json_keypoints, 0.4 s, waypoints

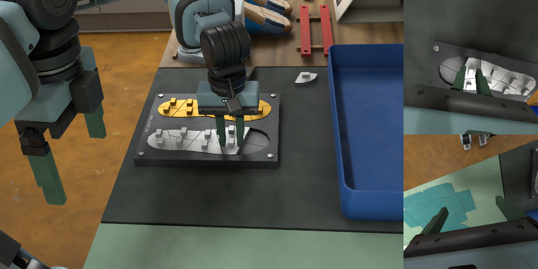R 424 -145 299, 0 0 -100, 0 100 0, 110. L 518 250 36, 0 0 -100, -100 -10 0, 23. Base. Camera 715 -590 695, -23 77 -60, 97 23 -9
{"right": {"points": [423.9, -144.8, 418.9, 423.9, -209.8, 298.9, 423.9, -79.8, 298.9]}, "left": {"points": [517.6, 249.4, 156.2, 496.3, 247.7, 36.1, 539.1, 251.9, 36.2]}, "base": [0.0, 0.0, 0.000]}

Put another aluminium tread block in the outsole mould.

{"left": {"points": [517.6, 249.5, 175.1, 496.3, 247.7, 55.1, 539.0, 251.9, 55.2]}}
